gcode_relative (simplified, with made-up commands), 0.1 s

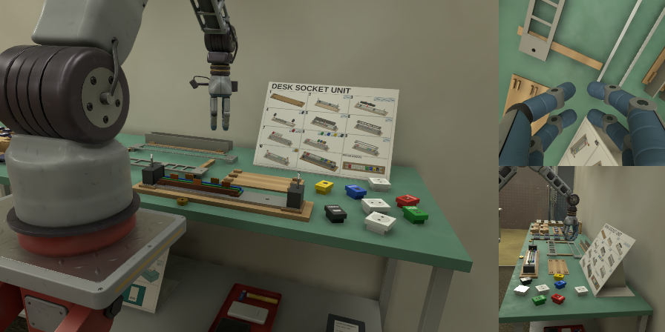R 869 10 136, 0 0 -100, 90 43 0, 12, tips 18 -14 146, 18 14 146, -18 14 146, -18 -14 147. Base. Camera -65 -368 322, 91 27 -30, 30 -95 4

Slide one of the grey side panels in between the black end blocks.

G91 G1 X16.4 Y19.5 Z-5.8 A0.0 B0.0 C-4.1 S12.7
